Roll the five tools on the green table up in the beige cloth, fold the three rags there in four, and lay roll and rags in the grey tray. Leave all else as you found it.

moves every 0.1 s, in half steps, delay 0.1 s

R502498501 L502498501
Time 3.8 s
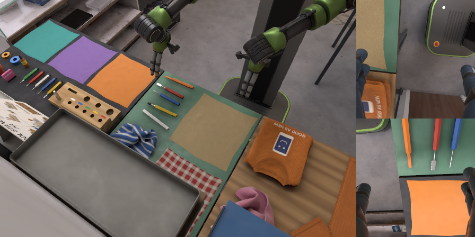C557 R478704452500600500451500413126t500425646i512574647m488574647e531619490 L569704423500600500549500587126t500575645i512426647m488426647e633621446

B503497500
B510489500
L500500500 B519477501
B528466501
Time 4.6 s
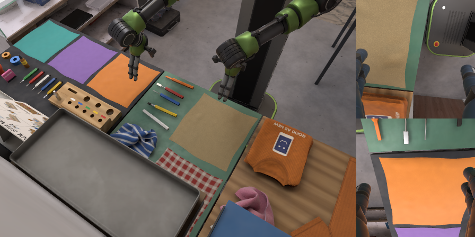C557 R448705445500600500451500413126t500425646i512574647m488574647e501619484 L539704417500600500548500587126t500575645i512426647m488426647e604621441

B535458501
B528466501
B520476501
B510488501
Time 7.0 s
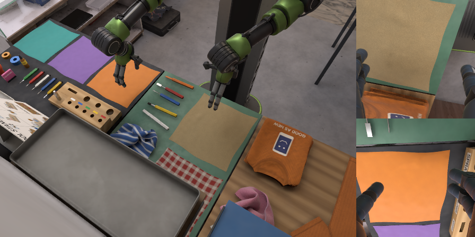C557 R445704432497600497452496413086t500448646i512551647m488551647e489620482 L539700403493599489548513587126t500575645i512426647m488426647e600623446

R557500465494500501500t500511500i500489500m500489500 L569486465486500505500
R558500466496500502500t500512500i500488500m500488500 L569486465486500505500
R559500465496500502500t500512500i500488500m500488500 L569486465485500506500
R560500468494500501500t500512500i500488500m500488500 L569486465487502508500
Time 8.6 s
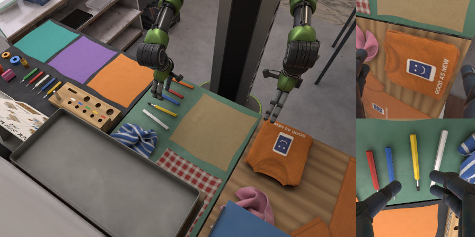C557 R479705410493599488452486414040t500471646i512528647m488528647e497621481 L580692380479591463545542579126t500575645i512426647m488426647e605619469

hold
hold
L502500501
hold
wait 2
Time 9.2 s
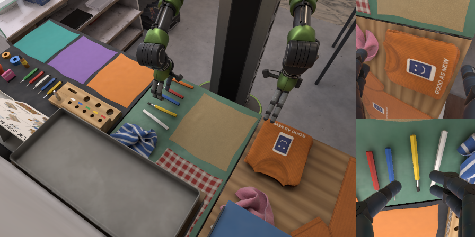C557 R479705410493599488451486414040t500471646i512528647m488528647e497621481 L580692380479591463545542579126t500575645i512426647m488426647e605619469

R500500503
R500508503e500510500 L500508503e498510499
R500526503e500526500 L500526503e498528499
R499544502e500542497 L500546503e500544497
R499558502e498550496 L500558500e500552497
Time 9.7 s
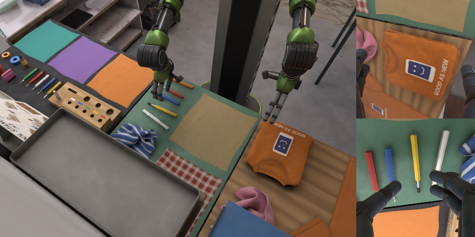C557 R479708410493599488451486414040t500471646i512528647m488528647e497625481 L580696380480591463545542579126t500575645i512426647m488426647e605623469

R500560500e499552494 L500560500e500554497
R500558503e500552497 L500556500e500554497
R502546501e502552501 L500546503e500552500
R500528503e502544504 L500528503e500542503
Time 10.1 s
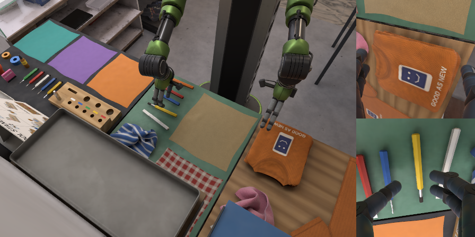C557 R479718410493599488451486414040t500471646i512528647m488528647e497631480 L580705380480591463545542579126t500575645i512426647m488426647e605630468

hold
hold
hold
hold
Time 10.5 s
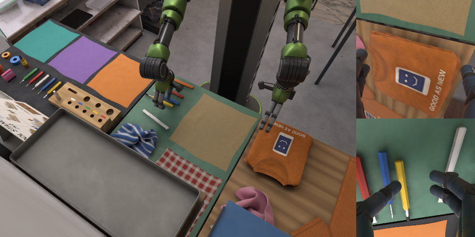C557 R479720410493599488451486414040t500471646i512528647m488528647e497637481 L580708380479591463545542579126t500575645i512426647m488426647e605635469

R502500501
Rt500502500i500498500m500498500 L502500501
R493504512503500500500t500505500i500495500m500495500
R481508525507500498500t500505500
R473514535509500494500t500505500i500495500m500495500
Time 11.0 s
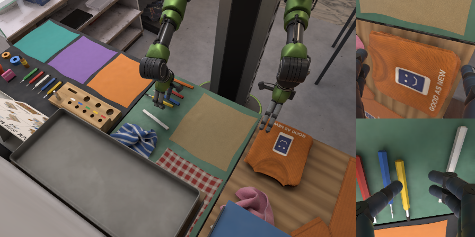C557 R478721412494599489451487414033t500475646i512524647m488524647e497637481 L580708380479591463545542579126t500575645i512426647m488426647e605635469

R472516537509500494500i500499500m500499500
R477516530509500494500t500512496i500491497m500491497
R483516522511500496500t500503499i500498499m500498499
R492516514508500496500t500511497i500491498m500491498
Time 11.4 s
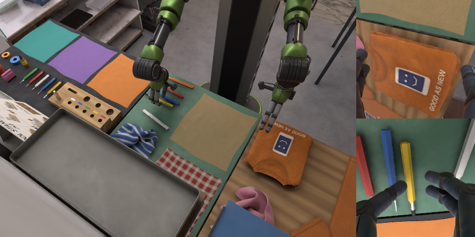C557 R474724417497600495451494413018t500483644i512518645m488518645e495637480 L580708380480591463545542579126t500575645i512426647m488426647e605635469

R497518508507500498500t500496502i500502502m500502502
R499518502504500498500
R499520502504500498500
R500520503i500502500m500502500
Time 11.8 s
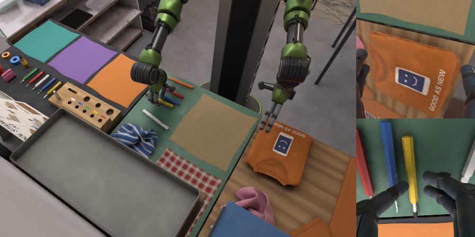C557 R473727418499600498451498413022t500480645i512519647m488519647e494636477 L580708380480591463545542579126t500575645i512426647m488426647e605635469

R502520501504502498500
R502516501
hold
hold
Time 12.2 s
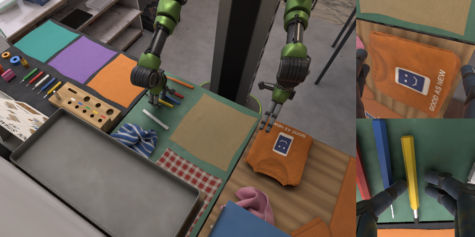C557 R473730418500600500450500413024t500479645i512520646m488520646e493635474 L580708380480591463545542579126t500575645i512426647m488426647e605635469

hold
Rt500499500
hold
Ri500500501
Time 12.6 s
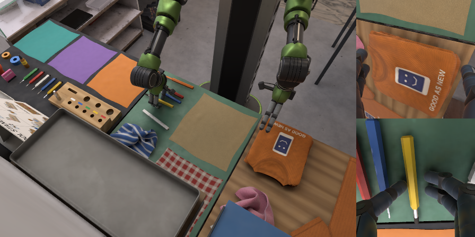C557 R473730418500600501450500413024t500479645i512520646m488520646e493635474 L580708380480591463545542579126t500575645i512426647m488426647e605635469

Rt500500501i500499501m500499501
Rt500504501i500496501m500496501
Rt500504500i500496500
Rt500506500i500495500m500494500
Rt500506500i500494500m500494500
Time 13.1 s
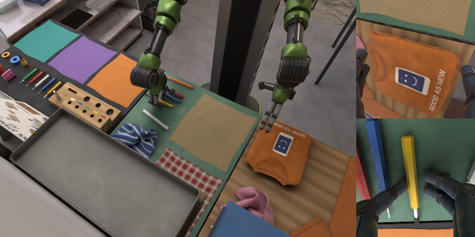C557 R473730418500600500450500413019t500481646i512517647m488517647e493635474 L580708380479591463545542579126t500575645i512426647m488426647e605635469

Rt500505500i500495500m500494500
Rt500505500i500495500m500494500
Rt500502499i500499499m500498499
Rt500507497i500495498m500496498
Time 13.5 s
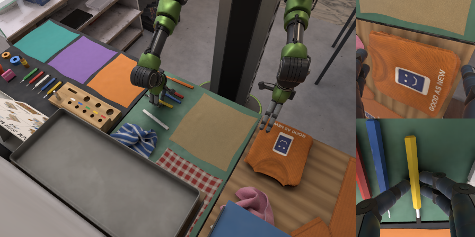C557 R473729418500600501450500413011t500484646i512513647m488512647e493635474 L580708380479591463545542579126t500575645i512426647m488426647e605635469

Rt500511495i500492496m500492496
Rt500514494i500490496m500490496
hold
hold
R502502504
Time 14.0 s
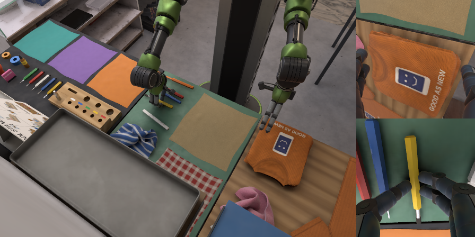C557 R473730418500600500450500413009t500486645i512512646m488512646e493635474 L580708380480591463545542579126t500575645i512426647m488426647e605635469

hold
R502502507
hold
hold
hold
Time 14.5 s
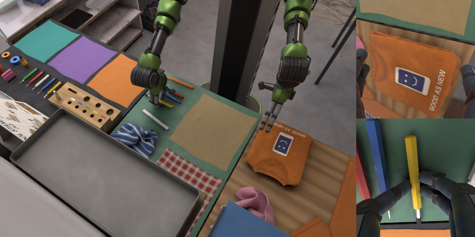C557 R473730418500600500450500413009t500486645i512512646m488512646e493635475 L580708380480591463545542579126t500575645i512426647m488426647e605635469

R502488504497500500500
R505474504495500504500
R504462501492502504500
R508462499492502504500
R520466493493502502500
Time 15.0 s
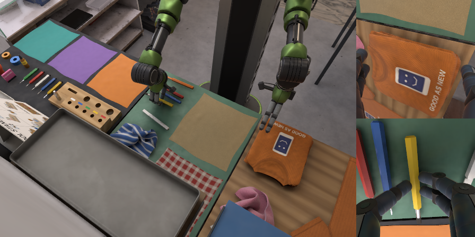C557 R474726418498600497450496414009t500486645i512512646m488512646e495636480 L580708380480591463545542579126t500575645i512426647m488426647e605635469

R535472484495500504500
R556474472495500504500
R573476463492502504500
R591478453492502504500
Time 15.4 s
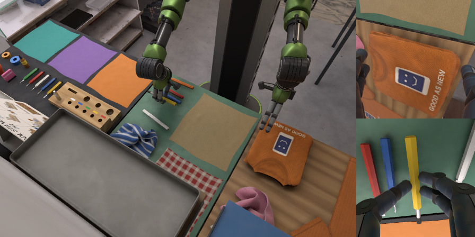C557 R480721415496600494450492414009t500486645i512512646m488512646e498637482 L580708380480591463545542579126t500575645i512426647m488426647e605635469

R601480449493502502500
R603486447493500502500
R600490448493502502500
R599498449497502500500
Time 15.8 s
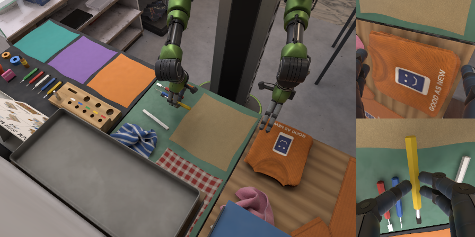C557 R497718406493599490449487415009t500486645i512512646m488512646e501636479 L580708380480591463545542579126t500575645i512426647m488426647e605635469

R599502449500502497500
R601508449502502497500
R603512447502502497500t500511496i500490496m500490496
R601514449502502497500
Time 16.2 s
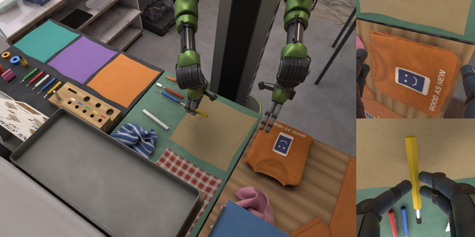C557 R515718397493599490448488416009t500486645i512512646m488512646e505633467 L580708380480591463545542579126t500575645i512426647m488426647e605635469

R592516454504502495500
R575518464
R556518472504502495500
R533518483
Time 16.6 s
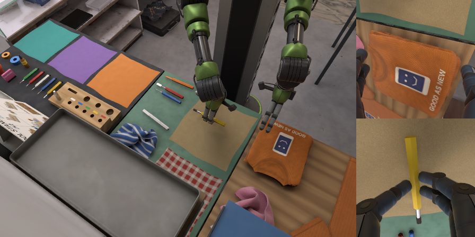C557 R530722389494600492447490416009t500486645i512512646m488512646e510627454 L580708380480591463545542579126t500575645i512426647m488426647e605635469

R520518490
R510520497
R506520499500500497500
R504520498501500498500
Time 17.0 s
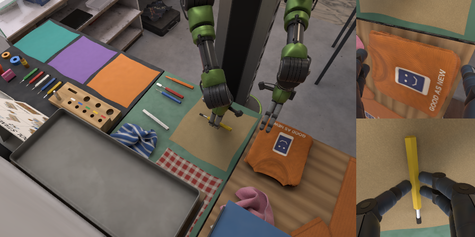C557 R534725386495600493446492416009t500486645i512512646m488512646e512623447 L580708380479591463545542579126t500575645i512426647m488426647e605635469

R503520500
R500514500
hold
R499500502
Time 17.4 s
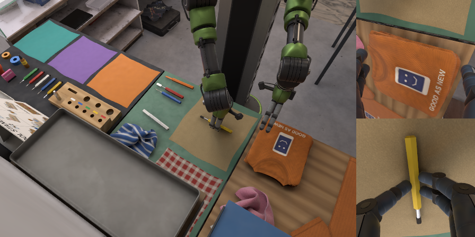C557 R534729386496600494446493416009t500486645i512512646m488512646e513619442 L580708380479591463545542579126t500575645i512426647m488426647e605635469

hold
hold
hold
hold
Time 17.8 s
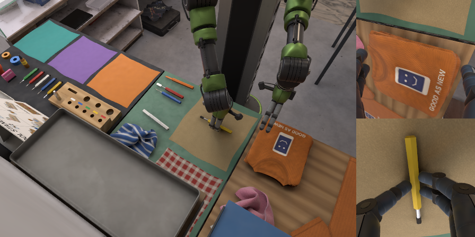C557 R534729386496600494446493416009t500486645i512512646m488512646e514619442 L580708380479591463545542579126t500575645i512426647m488426647e605635469

Rt500506498i500495498m500495498
Rt500499500i500499500m500499500
Rt500498500i500502500m500502500
Rt500497500i500503500m500503500
Rt500497500i500504500m500504500
Rt500496500i500506500m500506500
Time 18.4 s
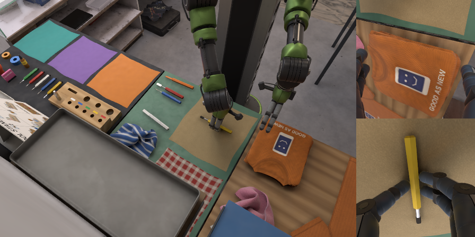C557 R534729386496600494446493416014t500483645i512514646m488514646e514619442 L580708380479591463545542579126t500575645i512426647m488426647e605635469

hold
hold
Rt500499500m500502500
Rt500499500
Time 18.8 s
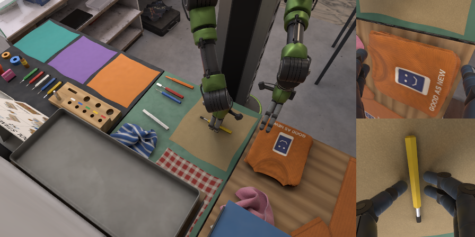C557 R534729386496600494446493416024t500479645i512520646m488520647e514619442 L580708380479591463545542579126t500575645i512426647m488426647e605635469

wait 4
R499484504
R498470506
R493462510497500500500
R488464513
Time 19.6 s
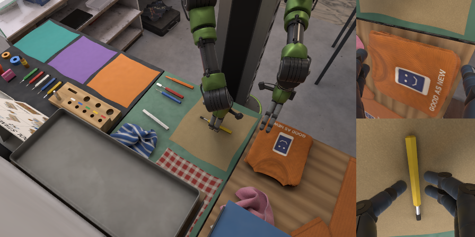C557 R534726386496600494446493416024t500479645i512520646m488520647e512623448 L580708380479591463545542579126t500575645i512426647m488426647e605635469

R477472520496500502500
R467476527496500502500
R446482542496500502500
R430484552496500502500
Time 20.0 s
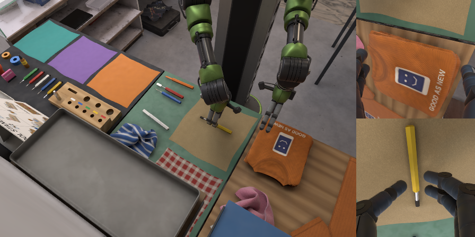C557 R530721390495600492446490416024t500479645i512520646m488520647e509630459 L580708380479591463545542579126t500575645i512426647m488426647e605635469

R414488563496500502500
R408490568496500502500
R407492570496500502500
R410494565498500503500
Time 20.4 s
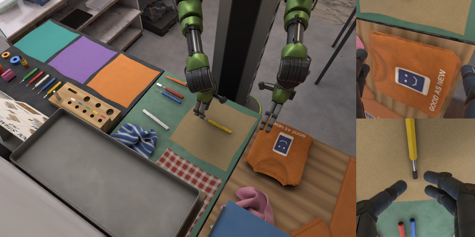C557 R516719400495599489446488416024t500479645i512520646m488520647e503636475 L580708380479591463545542579126t500575645i512426647m488426647e605635469

R420498560
R425502553503502500500
R430506552506502499500
R431508551507502498500
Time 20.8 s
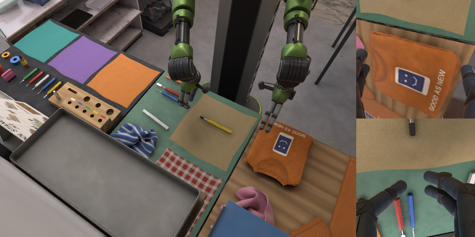C557 R503719409494599489446487417024t500479645i512520646m488520647e501637483 L580708380479591463545542579126t500575645i512426647m488426647e605635469

R435510549507502498500
R435514549507502498500
R437516547507502498500
R442518544507502498500
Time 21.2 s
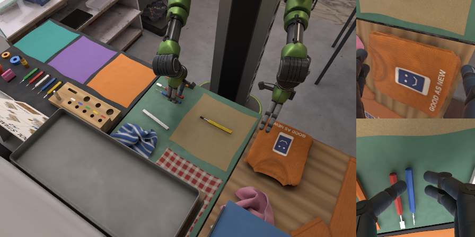C557 R490721418497600493445492417024t500479645i512520646m488520647e500638488 L580708380479591463545542579126t500575645i512426647m488426647e605635469

R461514531
R481506518
R495500506
hold
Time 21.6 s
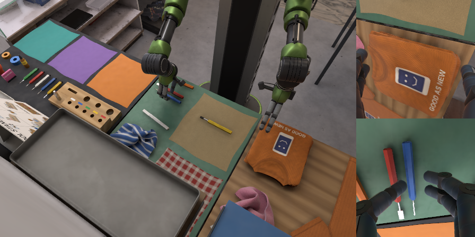C557 R483723423498600496444495417024t500479645i512520646m488520647e499638489 L580708380480591463545542579126t500575645i512426647m488426647e605635469

hold
R499512504504502498500
R498522509509502494500t500503499i500497499m500497499
R498528509t500502500i500498500m500498500
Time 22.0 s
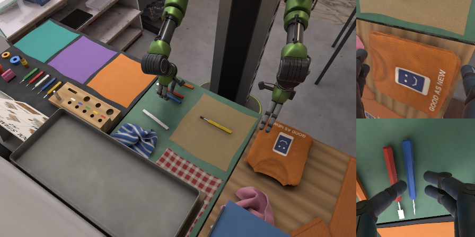C557 R483724424498600497444496417024t500479645i512520646m488520647e499638489 L580708380480591463545542579126t500575645i512426647m488426647e605635469

R499526504t500504499i500497499m500497499
R500522503t500508497i500494498m500494498
R500518500t500501500i500499500m500499500
R502510501t500498501i500502501m500501501
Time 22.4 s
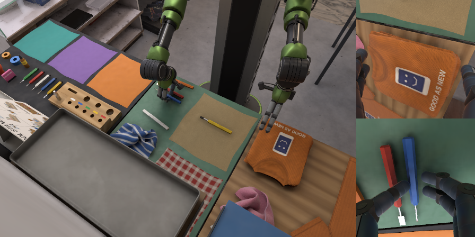C557 R483729424500600500443500418012t500485643i512515645m488515645e497637484 L580708380480591463545542579126t500575645i512426647m488426647e605635469

hold
Rm500502501
hold
hold
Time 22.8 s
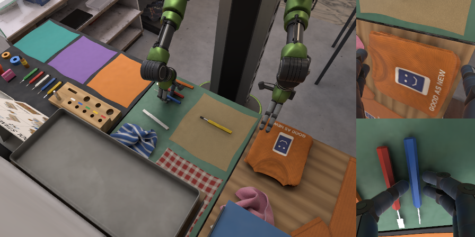C557 R483730424500600500443500418019t500482645i512518646m488517647e497637484 L580708380480591463545542579126t500575645i512426647m488426647e605635469

Rt500504500i500496500m500495500
R502500504
Ri500496500m500495500
R502500504t500504500i500495500m500495500
R502500504t500499500m500499500
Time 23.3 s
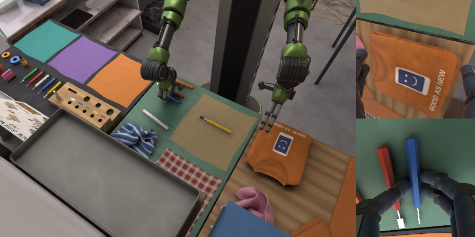C557 R483730424500600500443500418012t500485645i512514646m488514647e497637484 L580708380480591463545542579126t500575645i512426647m488426647e605635469

Rt500499500i500499500
R502502504t500505498i500497498m500496498
Rt500511496i500495497m500492497
Rt500514494i500492496m500490496
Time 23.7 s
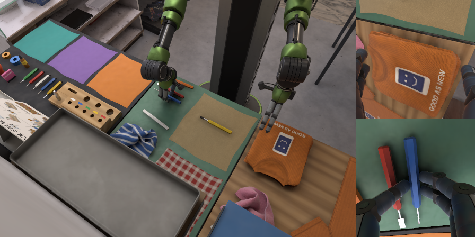C557 R483730425500600500443500418011t500485645i512513646m488513646e498637485 L580708380480591463545542579126t500575645i512426647m488426647e605635469

Rt500512495i500492497
hold
R500498503
R502486501495498504500i500491497
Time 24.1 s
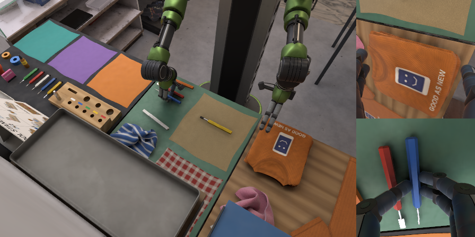C557 R483730425500600500443500418009t500487644i512513646m488512646e498637485 L580708380480591463545542579126t500575645i512426647m488426647e605635469

R503472502488496506500
R506464502483496510500
R509464502482496511500
R519468495483496510500
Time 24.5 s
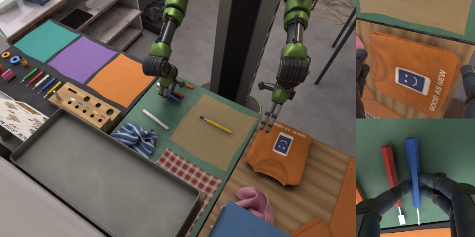C557 R483726425497600495445494417009t500487644i512513646m488512646e499638490 L580708380480591463545542579126t500575645i512426647m488426647e605635469

R532470484486498509500
R550472470487500508500
R567474458487500508500
R583476447487500508500
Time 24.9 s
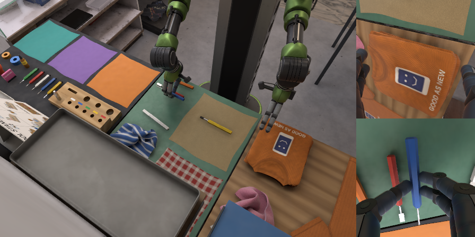C557 R490720421490598484447482417009t500487644i512513646m488512646e502638497 L580708380480591463545542579126t500575645i512426647m488426647e605635469

R592480445487500508500
R595484444486500505500
R592488445486500505500
R588496446489500504500
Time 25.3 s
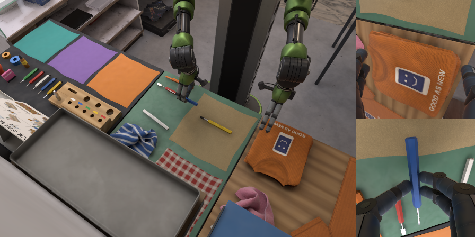C557 R503717412486596478448474419009t500487644i512513646m488512646e502638494 L580708380480591463545542579126t500575645i512426647m488426647e605635469

R588500446489500504500
R591508446489498504500
R592510444489498504500
R589514445489500504500
